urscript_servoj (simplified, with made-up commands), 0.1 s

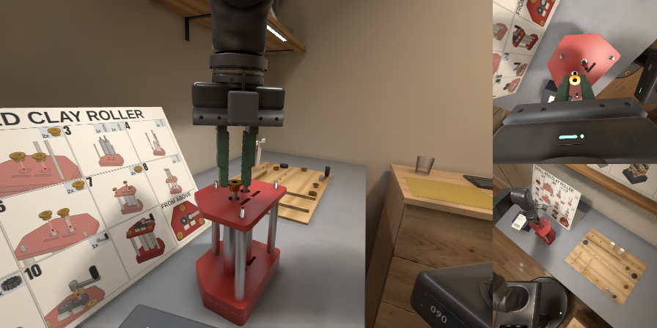R joints 9 27 84 -1 69 79, 515 -142 187, 0 -1 -100, -100 -3 0, 21. Torso joints 424. Base. Camera 561 150 291, -20 -94 -28, -98 19 4
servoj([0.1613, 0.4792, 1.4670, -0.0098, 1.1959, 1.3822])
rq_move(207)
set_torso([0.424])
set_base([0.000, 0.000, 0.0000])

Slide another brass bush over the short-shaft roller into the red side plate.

servoj([0.1629, 0.4900, 1.4820, -0.0101, 1.1693, 1.3810])
rq_move(255)
set_base([0.000, 0.000, 0.0001])
